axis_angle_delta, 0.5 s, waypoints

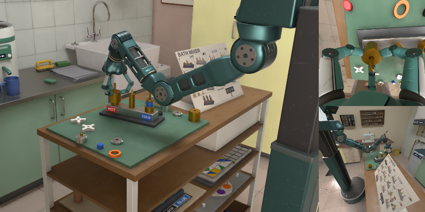R 658 42 99, 1 0 -100, -97 26 -1, 41, tips 0 -30 137, 25 15 136, -23 13 135. Base. Camera -417 900 568, 65 -68 -35, -71 -70 4

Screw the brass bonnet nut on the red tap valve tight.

position: 0.0 0.0 0.1; rotation: 0.00 0.01 -1.00 41.7; gripper: 2.6; thumb: 0.0 1.4 -0.7; index: -1.9 -1.1 -1.2; middle: 1.8 -1.0 -1.2
base: 0.0 0.0 0.0
